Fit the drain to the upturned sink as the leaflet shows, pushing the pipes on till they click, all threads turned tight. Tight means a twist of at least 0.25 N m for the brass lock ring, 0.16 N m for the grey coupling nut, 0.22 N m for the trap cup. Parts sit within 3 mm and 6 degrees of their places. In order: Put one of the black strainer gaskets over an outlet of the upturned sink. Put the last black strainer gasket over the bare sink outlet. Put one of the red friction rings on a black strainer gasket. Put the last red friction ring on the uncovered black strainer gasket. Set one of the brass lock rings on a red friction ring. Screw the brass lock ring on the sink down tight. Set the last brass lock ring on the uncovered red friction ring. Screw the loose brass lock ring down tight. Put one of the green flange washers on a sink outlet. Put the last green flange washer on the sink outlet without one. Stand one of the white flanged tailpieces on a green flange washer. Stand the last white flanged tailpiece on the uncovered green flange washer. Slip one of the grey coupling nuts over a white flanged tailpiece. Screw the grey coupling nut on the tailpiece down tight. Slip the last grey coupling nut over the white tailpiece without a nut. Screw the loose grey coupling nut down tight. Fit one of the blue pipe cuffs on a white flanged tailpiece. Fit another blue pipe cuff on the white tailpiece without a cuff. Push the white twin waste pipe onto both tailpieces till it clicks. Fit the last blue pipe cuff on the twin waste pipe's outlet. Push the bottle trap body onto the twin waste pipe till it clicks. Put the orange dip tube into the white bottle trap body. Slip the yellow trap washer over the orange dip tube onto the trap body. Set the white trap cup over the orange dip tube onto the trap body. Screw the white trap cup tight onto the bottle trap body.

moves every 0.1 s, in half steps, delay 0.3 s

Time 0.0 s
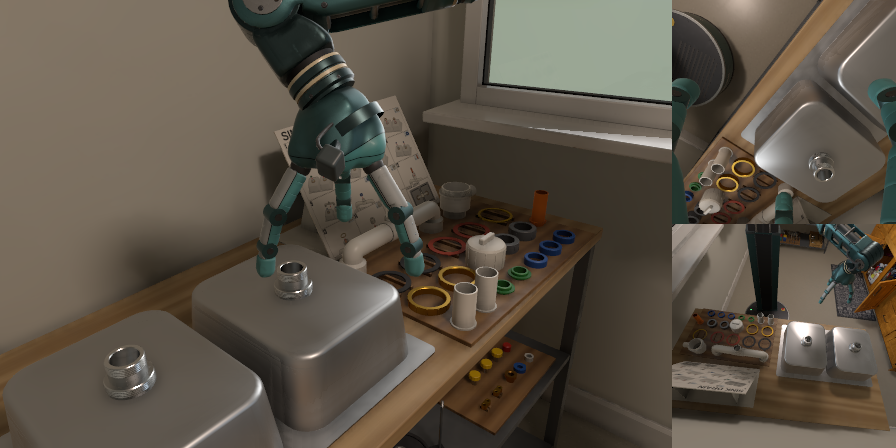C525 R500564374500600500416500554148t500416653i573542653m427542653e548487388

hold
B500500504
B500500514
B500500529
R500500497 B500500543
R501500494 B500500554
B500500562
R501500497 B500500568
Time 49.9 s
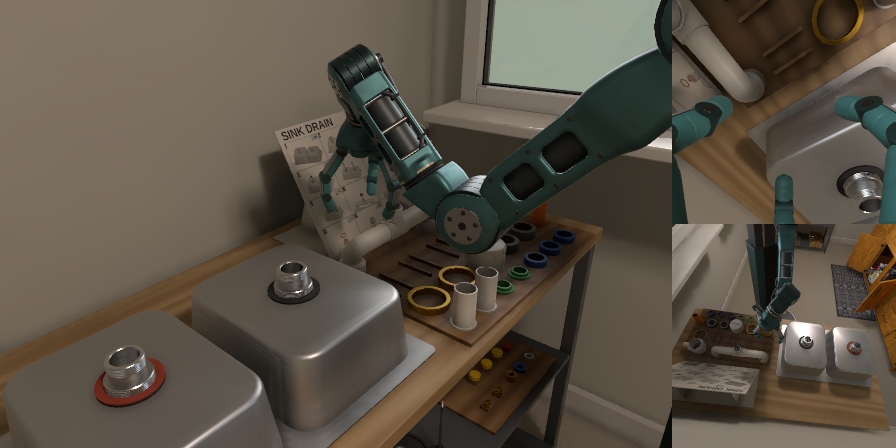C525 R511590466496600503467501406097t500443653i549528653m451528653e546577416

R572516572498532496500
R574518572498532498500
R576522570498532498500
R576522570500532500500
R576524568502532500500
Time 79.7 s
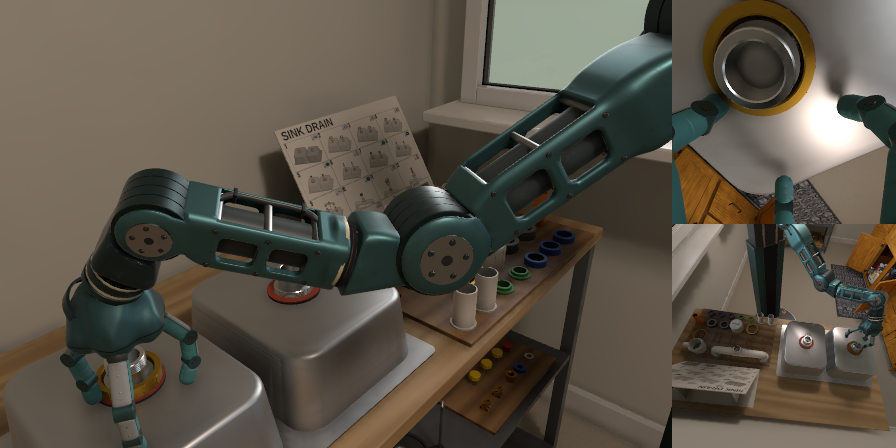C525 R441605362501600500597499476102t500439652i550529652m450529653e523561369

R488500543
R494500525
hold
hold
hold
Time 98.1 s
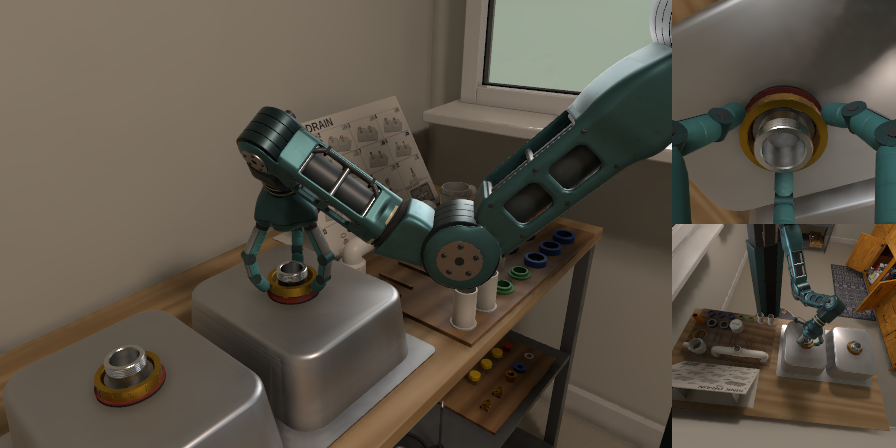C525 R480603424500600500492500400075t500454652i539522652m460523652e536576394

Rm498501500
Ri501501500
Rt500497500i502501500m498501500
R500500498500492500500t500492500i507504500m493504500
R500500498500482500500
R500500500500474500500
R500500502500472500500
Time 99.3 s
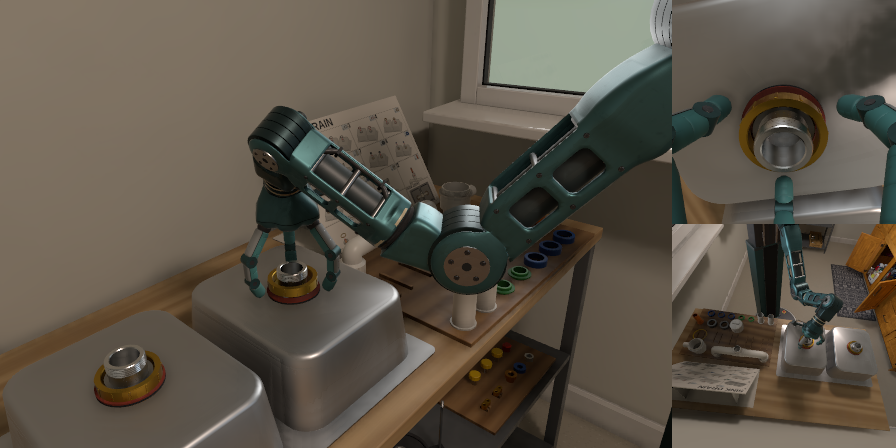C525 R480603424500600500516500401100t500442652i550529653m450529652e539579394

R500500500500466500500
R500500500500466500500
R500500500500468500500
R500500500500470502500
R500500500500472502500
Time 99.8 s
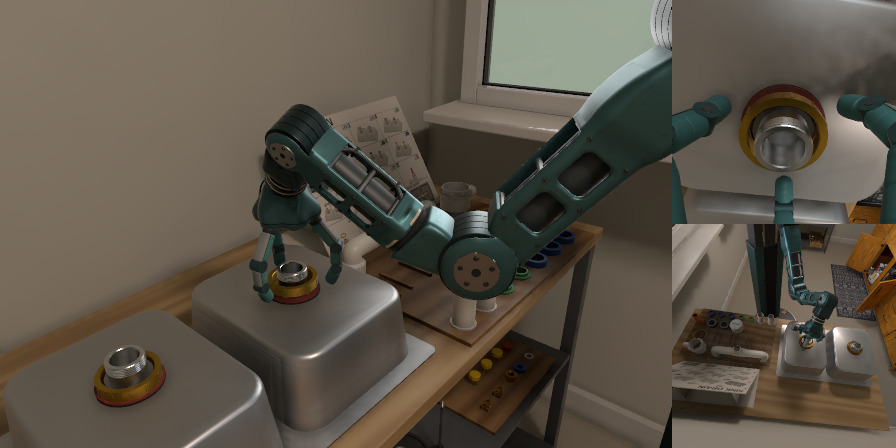C525 R480603424500600500546500411100t500442652i550529653m450529652e542581395

R500500500500474500500
R500500500500478500500
R500500500500488500500
hold
hold
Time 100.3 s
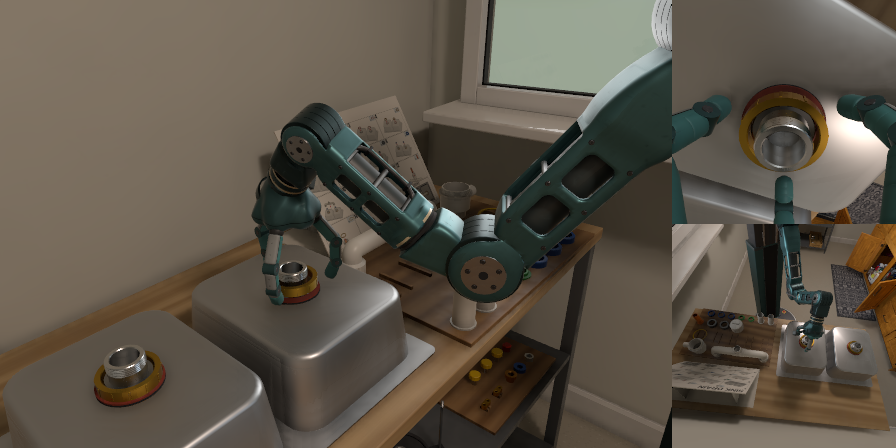C525 R480603424500600500569500428100t500442652i550529653m450529652e545583396

R520500502
R540500503
R554500502
R560500499
R561500487
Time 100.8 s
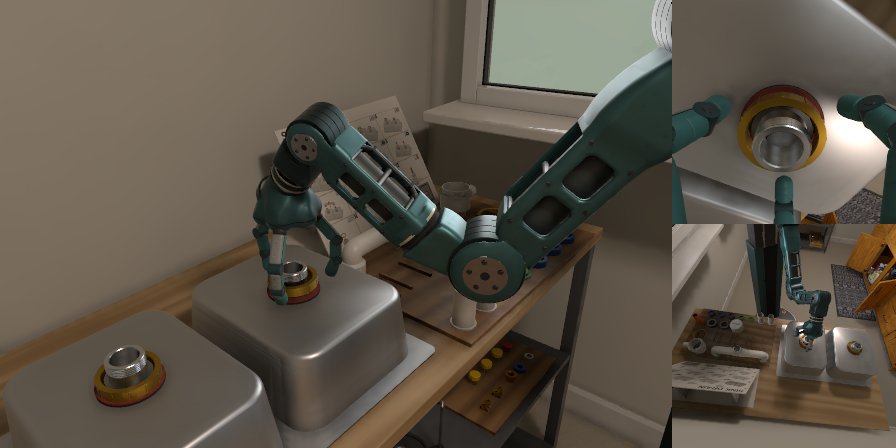C525 R482603425500600500573500432100t500442652i550529653m450529652e546583396

R558500471
R544502454t500505501
R527502440t500505501
R502500434t500504501
R481502435t500501500
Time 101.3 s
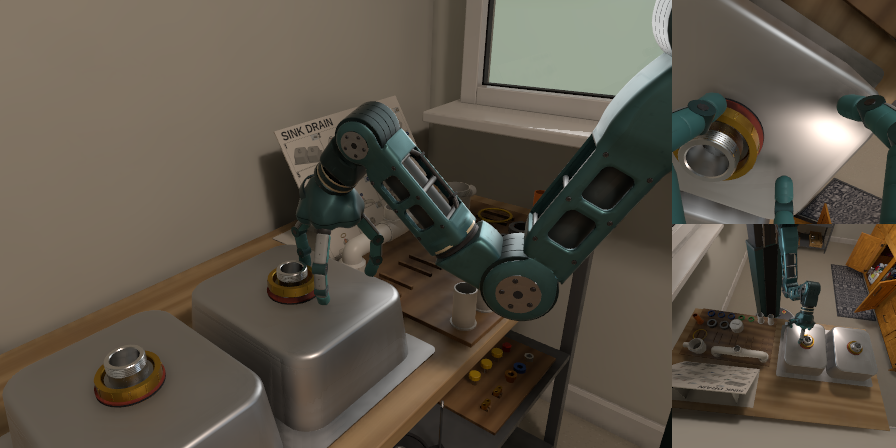C525 R498603423500600500572501431102t500438652i550529653m450529652e557590394

R461502445t500498500
R449502460t500496500
R438500479t500495500
R436500499t500493500
R440500521t500491499
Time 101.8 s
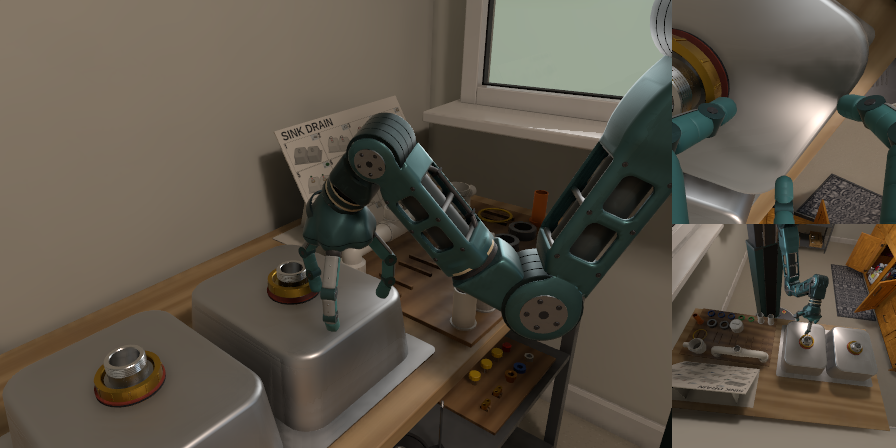C525 R498603407500600500573500431097t500447653i550529653m450529652e558591387

R447500542t500490499
R465500559t500490499
R485498565
R509498565
R527498558t500501500
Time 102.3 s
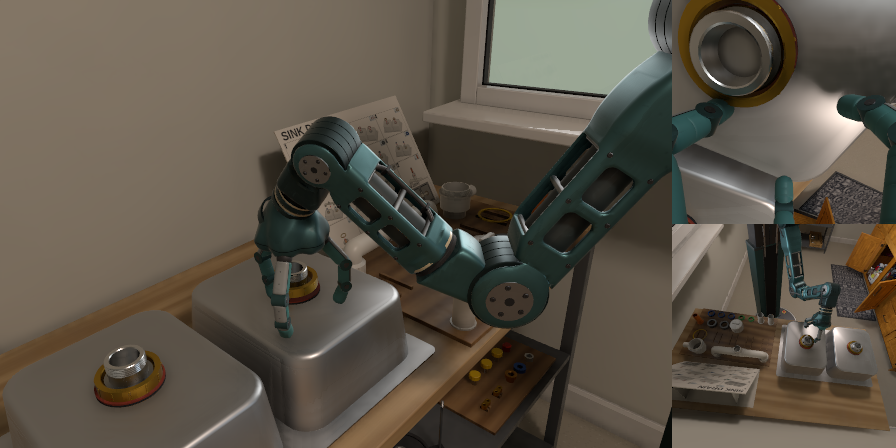C525 R482604408501600500574500432100t500443652i550529653m450529652e548585389

R542500541t500502501
R552502526t500503501
R559502507t500505501
R561500487t500506500
R551500466t500506500
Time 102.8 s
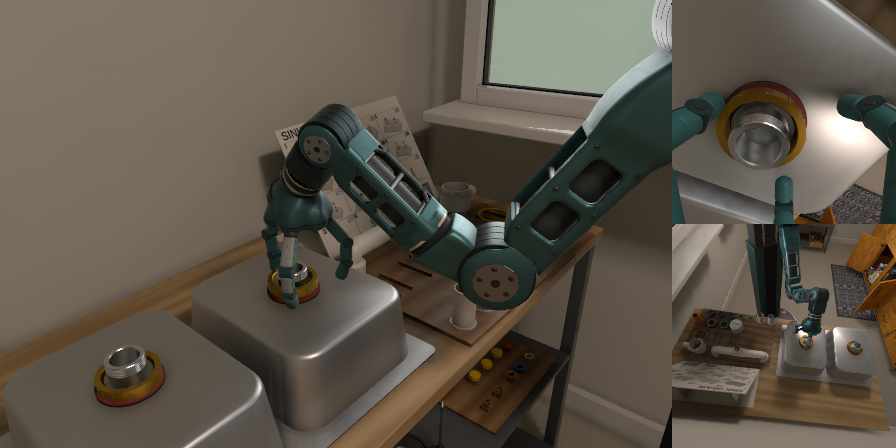C525 R486603423500600500573500432104t500436652i550529653m450529652e549585396

R538500449t500507500
R517500436t500506500
R494500432
R471500436
R456500449t500498500
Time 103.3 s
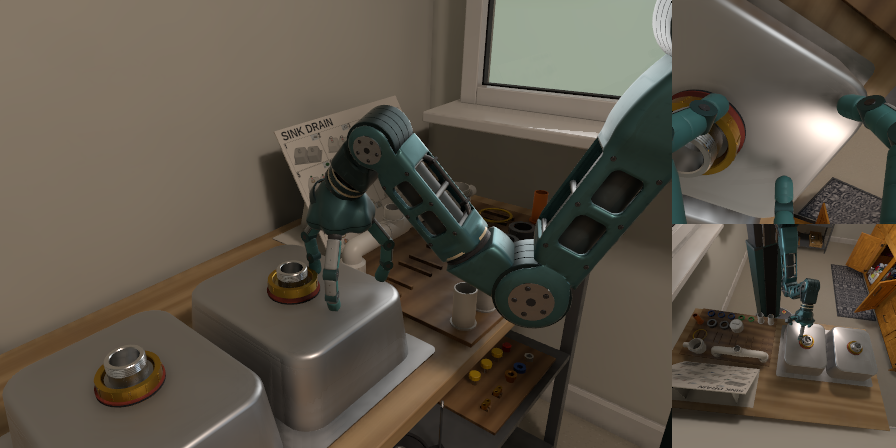C525 R501604419500600500572500431100t500441652i550529653m450529652e560591392

R443500469t500496500
R437500487t500495500
R439500509t500492501
R442500531t500491501
R456500550t500491500
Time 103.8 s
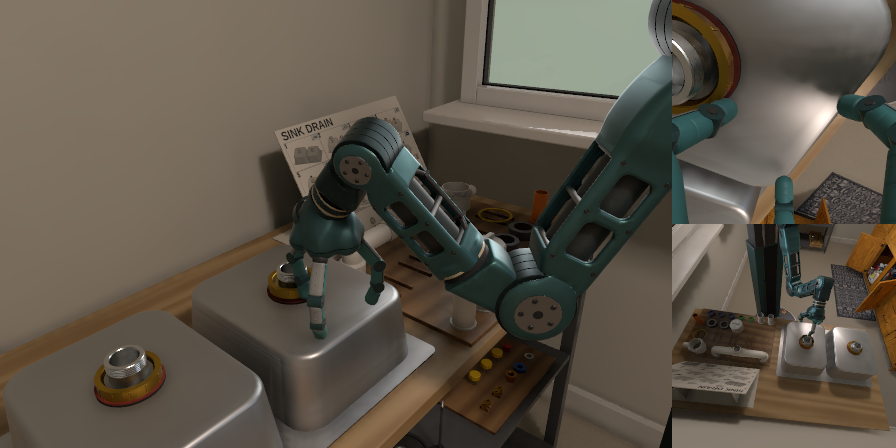C525 R494604405500600500573500431096t500449652i550529653m450529652e555590387

R475500562t500492500
R497500566t500496499
R517500563
R536500551t500501500
R549500536t500502500
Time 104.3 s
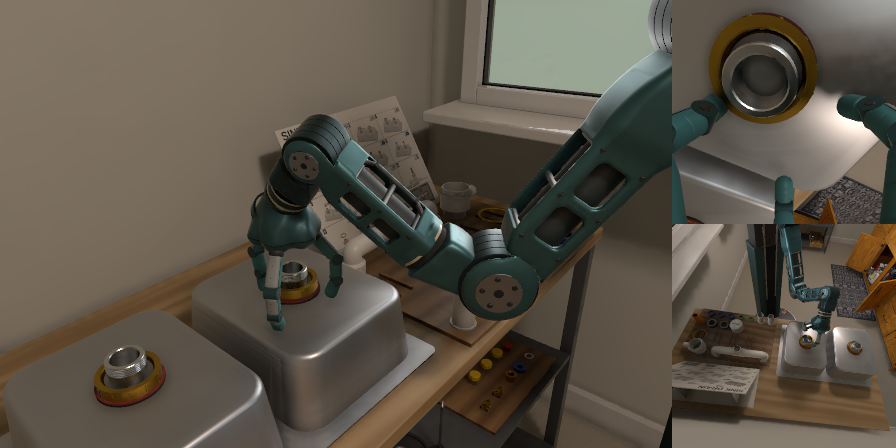C525 R480604412500600500573500432102t500439653i550529653m450529652e546584391

R557500515t500503500
R560502497t500504500
R556502477t500506500
R547500458t500507500
R529500441t500507501
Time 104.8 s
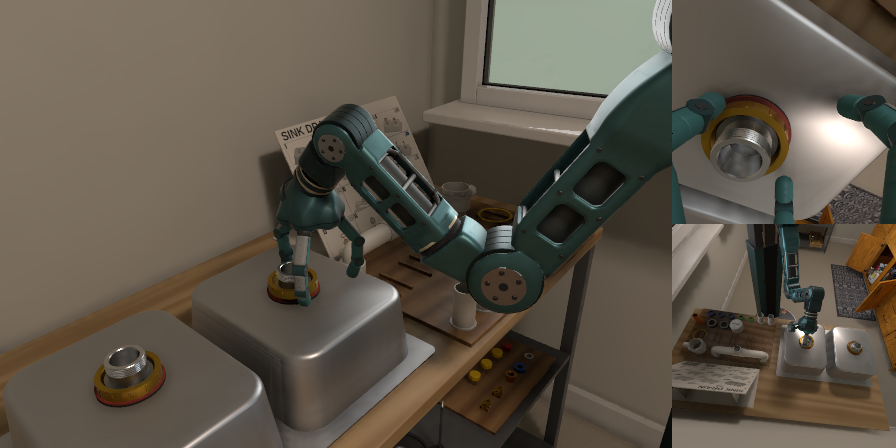C525 R490604425500600500573500432104t500436652i550529653m450529652e553587396

R508500433t500506501
R482502433
R463502443t500499500
R450502458t500497500
R442500475t500495500
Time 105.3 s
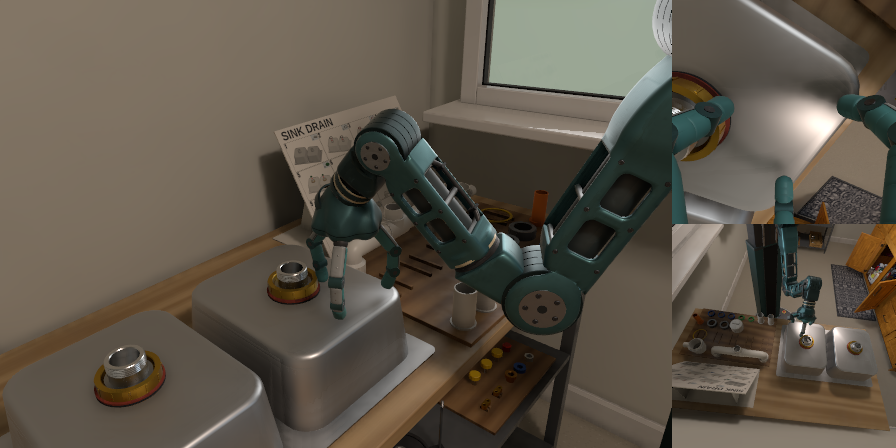C525 R502604414500600500572501431097t500446653i550529653m450529652e561592390

R438500497t500494500
R437500517t500492499
R447500540t500491499
R460500555t500491499
R479500566
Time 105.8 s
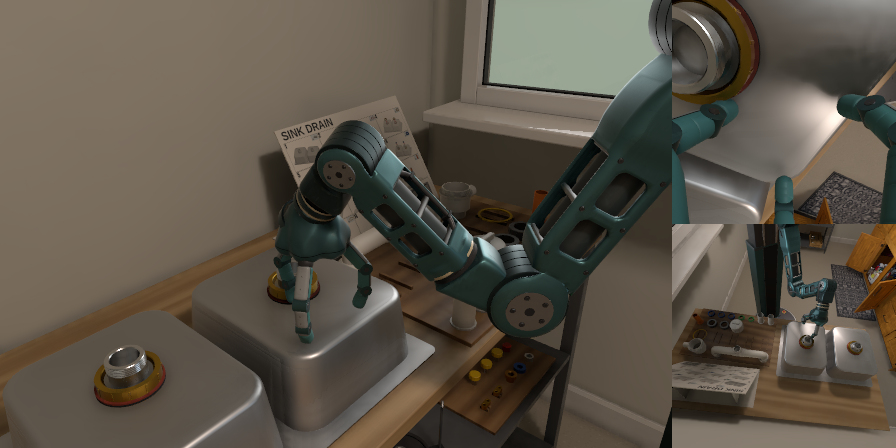C525 R489604404500600500573500432096t500448653i550529653m450529652e552588387

R493498567t500497500
R499498558t500500501
R500500546t500503501
R500500526t500504500
Rt500503500
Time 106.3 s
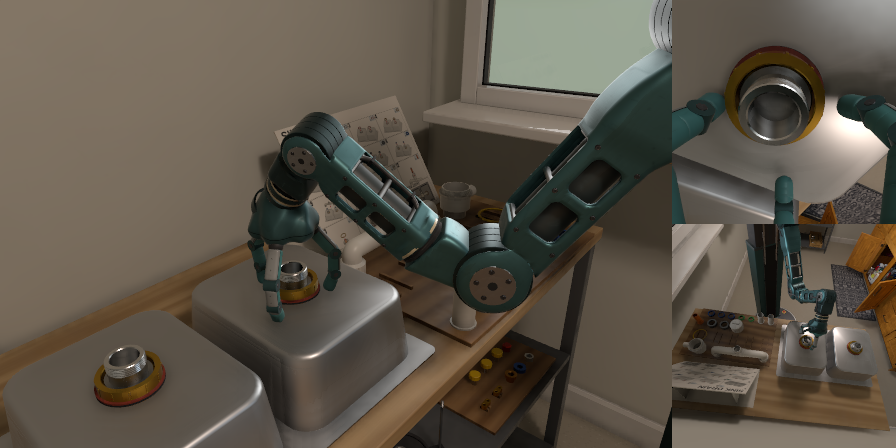C525 R480604418500600500573499432103t500438652i550529653m450529652e546584393

hold
hold
hold
hold
R520502502
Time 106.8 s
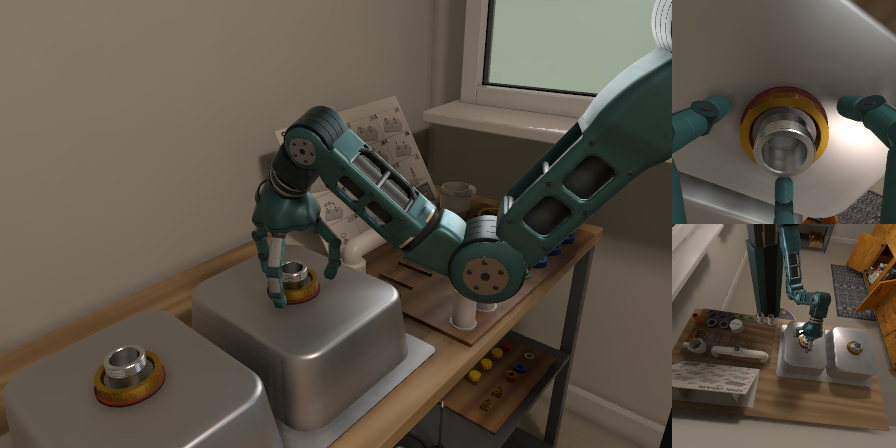C525 R480604424500600500573500432100t500441652i550529653m450529652e546583396

R541502505
R556500503
R562500499
R561500487t500501500
R556500471t500504500
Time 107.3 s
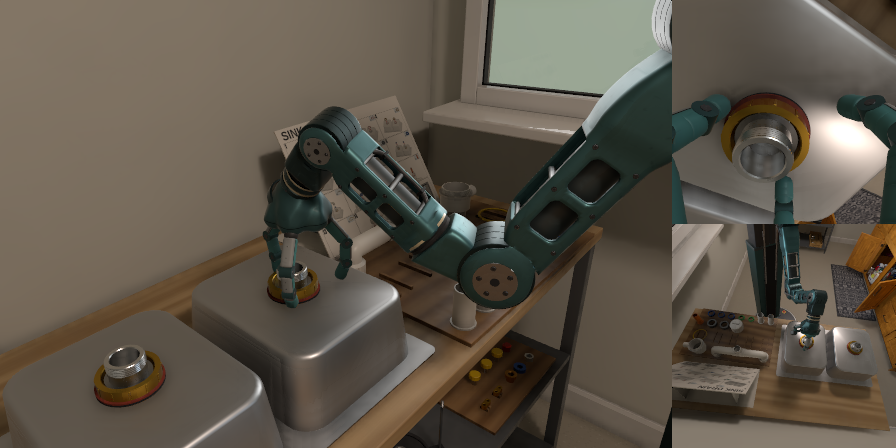C525 R486605425500600500573500432100t500441652i550529653m450529652e549585396

R544502452
R527500438t500506500
R502500432
R482500433
R467500439
